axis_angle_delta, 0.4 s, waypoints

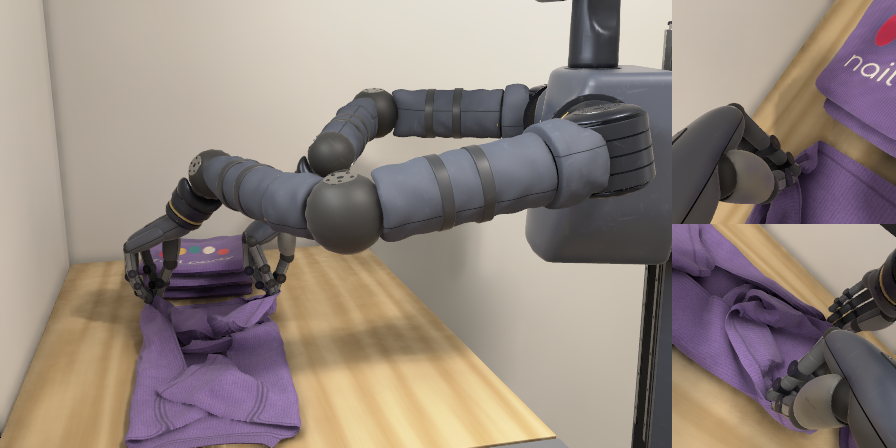R 523 98 858, 0 0 -100, 91 42 0, 0, tips 13 42 124, 21 45 124, 2 49 126, -13 47 122, -27 49 109. L 709 99 846, 4 1 -100, -99 9 -4, 0, tips 13 -43 124, 21 -47 125, 2 -50 127, -13 -47 122, -28 -49 110. Base. Camera 263 1206 1226, 14 -96 -23, -99 -14 -2

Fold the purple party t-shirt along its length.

right position: 0.0 -0.3 0.4; thumb: 0.7 3.3 -1.7; index: -0.3 -1.6 -0.8; middle: 0.3 -1.0 -0.5; ring: 0.0 0.0 0.0; little: 0.0 0.0 0.0
left position: 0.2 0.1 0.5; rotation: 0.77 -0.64 -0.01 0.6; thumb: 0.7 -3.3 -1.8; index: -0.2 1.7 -0.9; middle: 0.3 1.2 -0.7; ring: 0.0 0.0 0.0; little: 0.0 0.0 0.0
base: 0.0 0.0 0.0
